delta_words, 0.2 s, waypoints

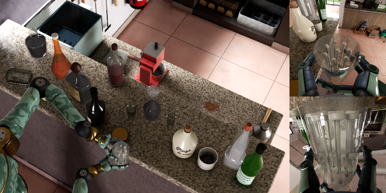R -48 1521 779, 84 5 55, -55 0 84, 83, tips 0 -50 96, 0 49 97. L -50 1474 776, 85 41 -34, -37 0 -93, 60, tips 0 35 96, 0 -35 97. Camera 1630, 3 81 58, 100 -3 0

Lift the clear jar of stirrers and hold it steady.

R left 1 near 1 tipaway 0 close 35t500516500i500482500 L away 1 tipaway 0 close 14t500463490i500552473
